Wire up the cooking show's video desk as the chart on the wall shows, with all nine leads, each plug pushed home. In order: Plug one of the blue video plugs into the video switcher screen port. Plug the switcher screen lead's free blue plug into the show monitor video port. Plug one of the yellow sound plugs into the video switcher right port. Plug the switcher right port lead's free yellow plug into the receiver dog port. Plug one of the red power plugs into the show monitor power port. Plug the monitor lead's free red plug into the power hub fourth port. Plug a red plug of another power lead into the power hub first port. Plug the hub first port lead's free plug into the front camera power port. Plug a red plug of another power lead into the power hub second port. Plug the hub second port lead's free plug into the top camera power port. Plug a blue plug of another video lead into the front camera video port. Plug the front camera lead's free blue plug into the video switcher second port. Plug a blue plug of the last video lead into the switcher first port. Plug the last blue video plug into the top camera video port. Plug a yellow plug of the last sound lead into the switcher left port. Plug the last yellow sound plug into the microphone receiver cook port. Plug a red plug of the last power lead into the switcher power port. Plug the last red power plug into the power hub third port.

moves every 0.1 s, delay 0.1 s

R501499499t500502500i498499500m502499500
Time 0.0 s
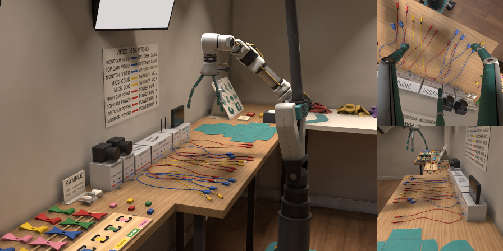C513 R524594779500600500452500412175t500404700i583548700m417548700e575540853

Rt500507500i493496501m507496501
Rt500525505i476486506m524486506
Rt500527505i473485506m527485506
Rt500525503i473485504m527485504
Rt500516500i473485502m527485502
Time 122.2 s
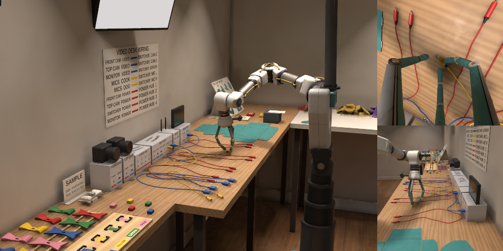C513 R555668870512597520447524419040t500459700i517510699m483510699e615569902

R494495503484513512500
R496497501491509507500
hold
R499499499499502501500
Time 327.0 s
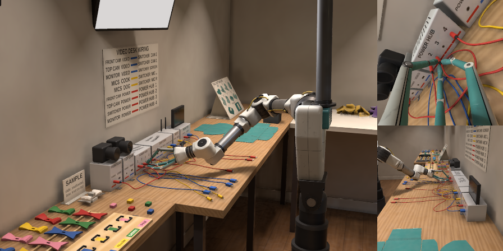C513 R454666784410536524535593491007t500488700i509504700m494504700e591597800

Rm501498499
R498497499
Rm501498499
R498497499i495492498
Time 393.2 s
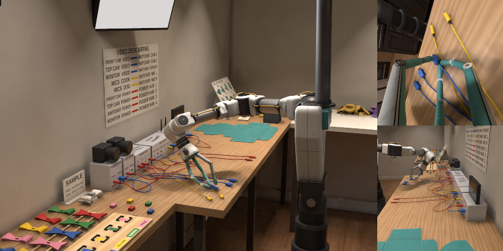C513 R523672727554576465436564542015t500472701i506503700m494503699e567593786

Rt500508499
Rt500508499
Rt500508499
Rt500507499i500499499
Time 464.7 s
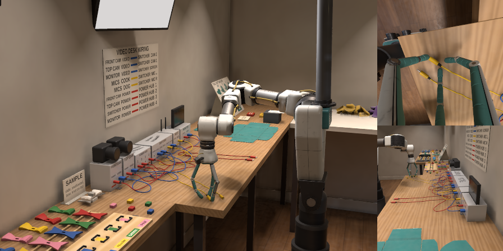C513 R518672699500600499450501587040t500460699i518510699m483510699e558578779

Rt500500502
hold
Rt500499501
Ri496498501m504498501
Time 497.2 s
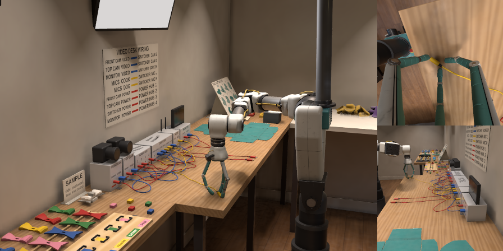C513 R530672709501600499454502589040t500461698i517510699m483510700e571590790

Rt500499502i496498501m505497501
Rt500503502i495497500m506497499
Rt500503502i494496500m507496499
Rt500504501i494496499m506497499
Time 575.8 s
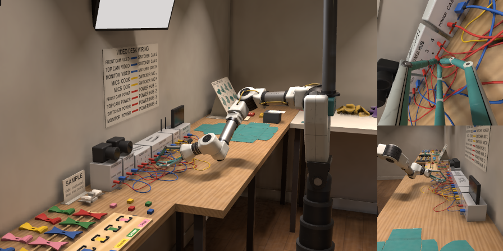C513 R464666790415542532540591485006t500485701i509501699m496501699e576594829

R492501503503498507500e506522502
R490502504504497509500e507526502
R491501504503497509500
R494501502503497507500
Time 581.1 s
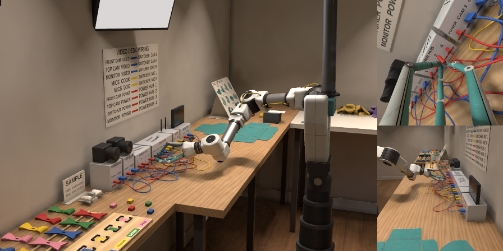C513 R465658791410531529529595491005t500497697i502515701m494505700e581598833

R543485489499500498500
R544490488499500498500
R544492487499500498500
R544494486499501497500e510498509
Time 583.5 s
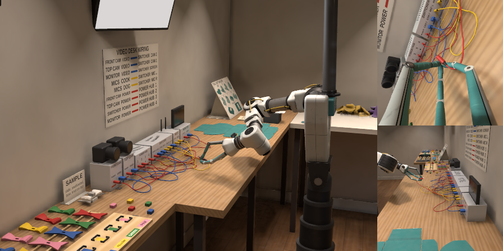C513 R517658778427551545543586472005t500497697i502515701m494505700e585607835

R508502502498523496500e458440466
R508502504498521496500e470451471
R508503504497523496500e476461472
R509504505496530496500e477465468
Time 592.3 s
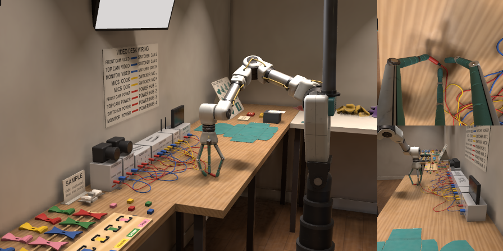C513 R524672770502600499416503554041t500459699i517510700m483510700e580554827

Rt500502501
Rt500502502
hold
hold
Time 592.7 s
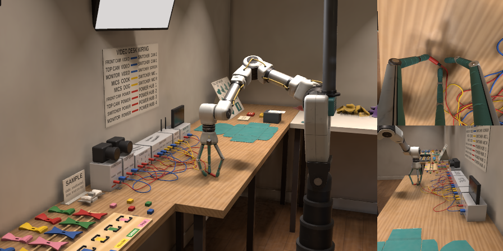C513 R524672770502600498416503554041t500460700i517510700m483510700e580554827

hold
Rt500502499i496497501m505497501
Rt500501498
Rt500499498i495497500m505497500
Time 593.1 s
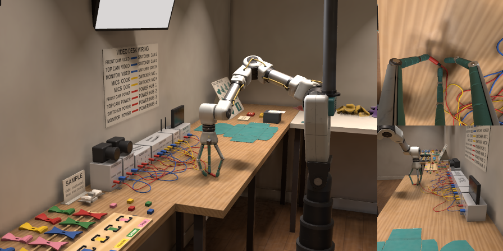C513 R524672770503600498416503554037t500460700i516509701m485508701e580554827

Ri493497499m507496499
Ri493496499m507496499
Rt500500501i494497499
Rt500501502
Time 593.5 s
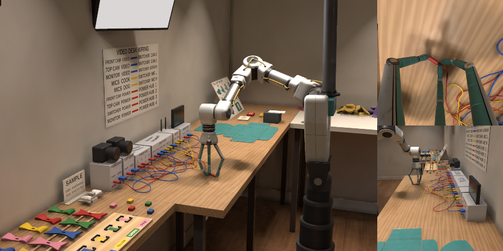C513 R524672770502600499416503554026t500459698i508504700m493504700e580554827

Rt500503502
Rt500504502
Rt500504501
Rt500502499
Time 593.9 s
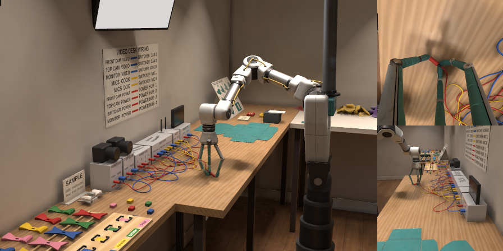C513 R524672770502600499416503554022t500461701i506504699m494503700e580554827

Rt500498498
Rt500497498
Rt500497498
Rt500499500
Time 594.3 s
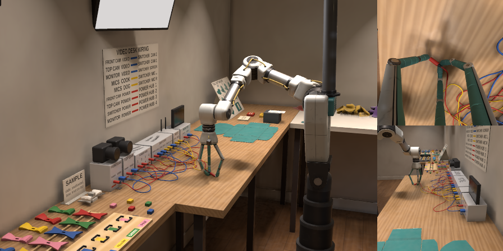C513 R524672770502600499416503554024t500459699i506504699m494503700e580554827

R501499498t500500501
R502499498t500501501
hold
hold
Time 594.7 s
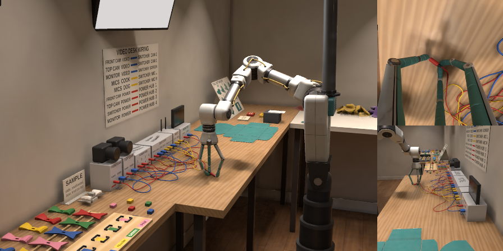C513 R524672770502600499416503554024t500459699i506504699m494503700e580554827

hold
hold
R498499501494499491500
R496499502488498481500
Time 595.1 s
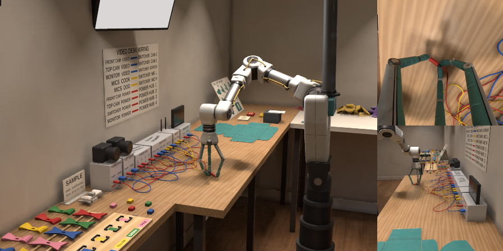C513 R525672770503600499416503554023t500460699i506504699m494503700e580554827

R494499503482496471500
R494500501479495465500
R497501499478496464500e466558472
R499501497479498467500
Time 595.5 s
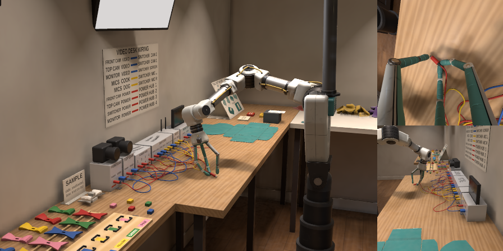C513 R525672771533592482420538547023t500460699i506504699m494503700e575565826

R500500497485499477500
hold
hold
hold
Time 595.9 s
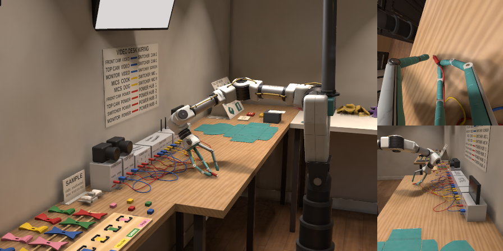C513 R526672769555577468433564538023t500460699i506504699m494503700e567579817

hold
hold
hold
Rt500508500
Rt500505501
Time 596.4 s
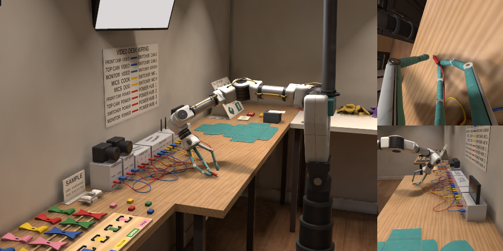C513 R526672769556577468433564537023t500460700i506504699m494503700e567580817

Rt500505501
R501499499500500499500t500505501
Rt500506501
Rt500507500
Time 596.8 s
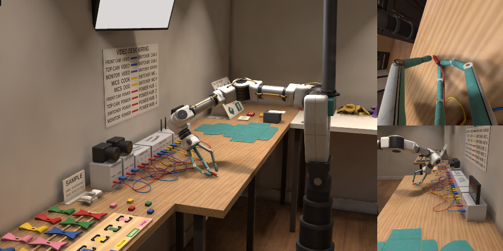C513 R526671769556577468433564537017t500469701i506504699m494503700e567580817

Rt500508500
Rt500508499
Rt500508499
Rt500508499
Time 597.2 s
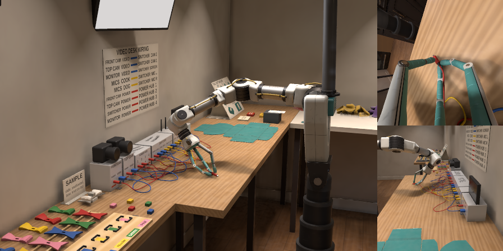C513 R526671769556576468433565537011t500479700i506504699m494503700e567580817

Rt500507499
Rt500507499i499498500m501499499
Rt500507499i499497500m502498498
Ri498495499m502496497
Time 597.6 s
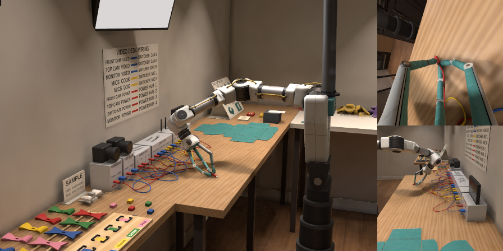C513 R526672769556576468433565537008t500485700i506505700m494505700e567580817

Rt500506499i498494499m503495498
R500493499500499501500i497493498m503493498
R499483498501496502500i497492498m504493499
R494469496502485504500
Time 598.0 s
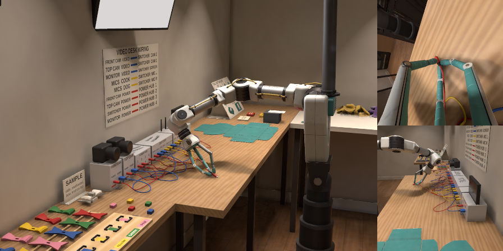C513 R526671769556577469433564537007t500484701i506503700m494503699e567580817

R487457493503468508500e485474470
R480457490503453511500e479474457
R475463489502444511500e479476451
R473473490501441509500e479486450
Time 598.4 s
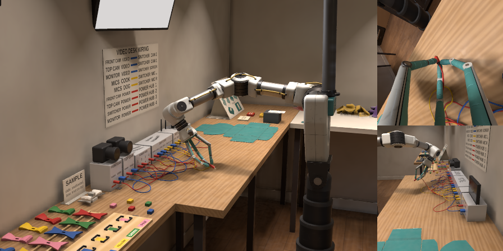C513 R521659769556582490419557512007t500484701i507502700m494502700e563573810

R471480491500439506500e482492453
R470486492500439503500e486489454
R469490492500438501500e488487458
R468493493502438499500e491488462
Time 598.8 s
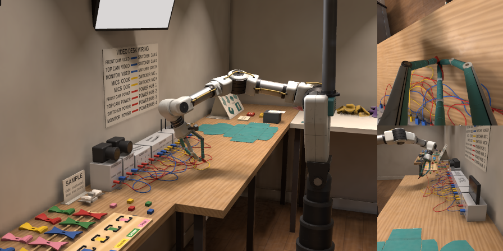C513 R511653769545586525426551457007t500484701i507502700m495502700e558568795

R468495494504438498500e494493473
R468498497506439497500e497494482
R467500499508439497500e500492491
R467502502510439498500e502493503
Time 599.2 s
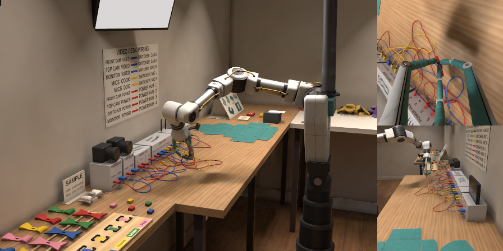C513 R498652770519584552471555422007t500484701i507502700m495502700e556564785

R468504505512440500500e505493515
R468506510514440503500
R468508516515441506500
R468512522517442509500
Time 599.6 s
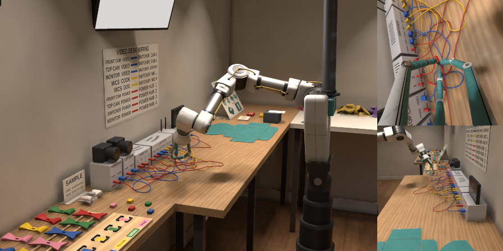C513 R484653773479575562523566428007t500484701i507502700m495502700e557561788

R468516529518443513500
R470523534517447516500e522519562
R472529537514453519500e528547575
R479531534511465517500e529562570
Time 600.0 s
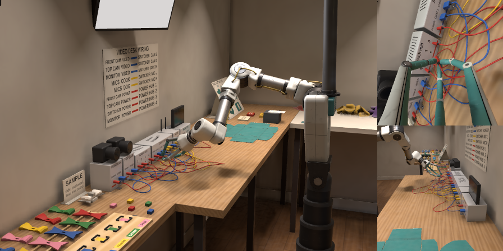C513 R470657782434557548546582466007t500484701i507502700m495502700e562561803

R485529529507477514500e526563555
R492520519505488509500e519547534
Re510527516
R498503502
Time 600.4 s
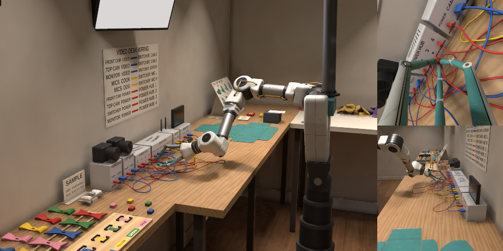C513 R464666790416544533541590484007t500484701i507502700m495502700e570578822

hold
R500499499500500501500
hold
hold
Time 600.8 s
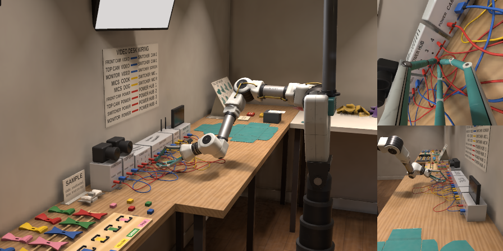C513 R464666790415542532540591485007t500484701i507502700m495502700e571581823

R496498503500498502500e505506507
R491498505501496503500e507511509
R489499507501496503500e508514510
R490498507501496503500e508515510
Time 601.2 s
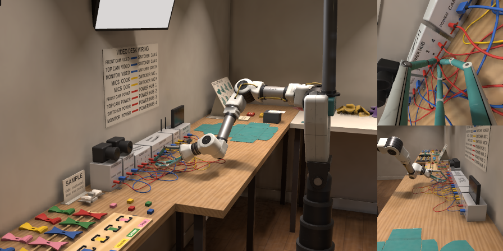C513 R462666791414541530538591487007t500484701i507502700m495502700e572583824

R493499504501497502500e508515509
Re507513508
hold
R499499499500499501500
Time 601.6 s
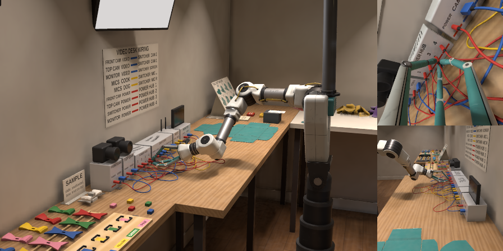C513 R459666793412539528537592488007t500484701i507502700m495502700e574587827

hold
hold
hold
R501498499
hold
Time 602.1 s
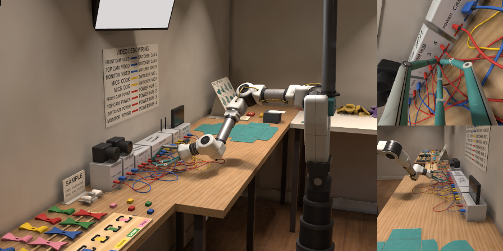C513 R459666793412538527536592489007t500484701i507502700m495502700e575588828

R500499498e502507502
R498500498e503511502
R497501498e503514502
R496500499e504514502
R497500498e505515503
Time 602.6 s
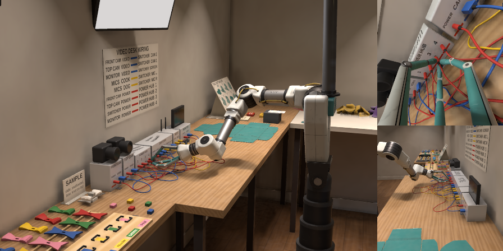C513 R458666793412538527536592488007t500484701i507502700m495502700e575590828

R498499499e504512503
R499499499e504511503
R498498500e504509503
Re503507502
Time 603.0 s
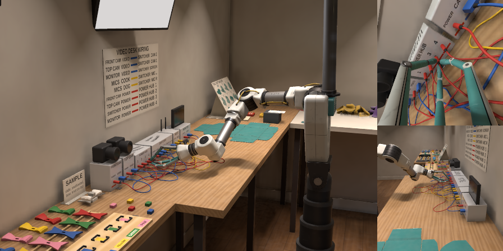C513 R458666792412538527537592489007t500484701i507502700m495502700e577594829

hold
hold
hold
R498499501
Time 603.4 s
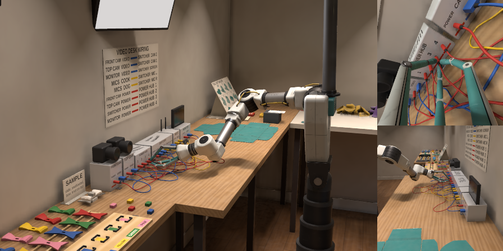C513 R457666792412538527537592489007t500484701i507502700m495502700e577596830

R498499502
hold
R497498501i498502499m499502500
Ri497503499m499503500
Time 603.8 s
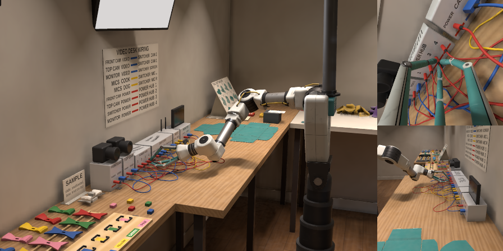C513 R457666793412538527536592489006t500484701i507502700m495502700e577596830

R497499500i496502498m498502500
Ri495498498m499498500
R499500500i495493497m500494499
Ri495489497m502490498
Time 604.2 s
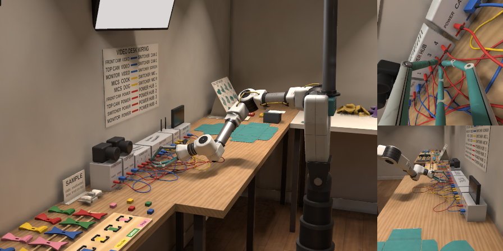C513 R457666793412538527536592489008t500488700i505508700m493507700e577596830

R499499500
hold
Ri501497501m504499500
Ri502496501m506499500
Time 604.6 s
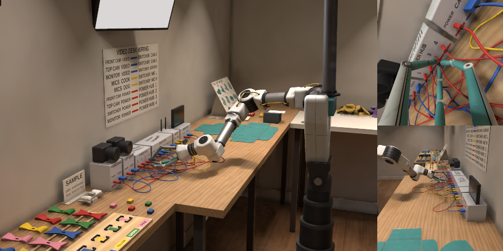C513 R457666793412538527536592489007t500486700i505504699m492503699e577596830

Ri502495501
Ri499492499m505496499
Ri497490498m504493498
Ri494489496m503491497
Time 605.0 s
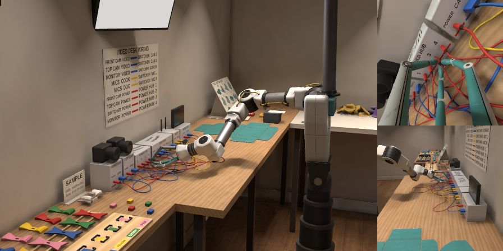C513 R457667793412538527537592489007t500487700i508505701m496506700e577596830

R498498500501500501500
R498498499501500503500e503509501
R498498499502500504500i496500499m498499500e504516501
R499499499502500505500i496501499m497499500
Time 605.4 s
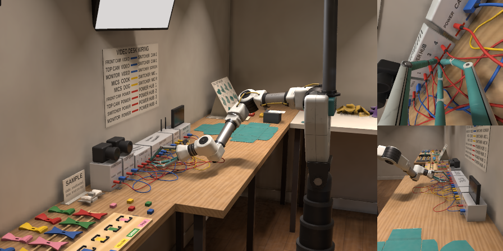C513 R457666793411537527535593489007t500485701i508503700m495503700e577597830

R499499500502500506500i497500499e504517500
R499499500502500506500t500504499i499496499m500496499
R499498499502500505500t500503499i499496499m502494498
R499498499m504493498
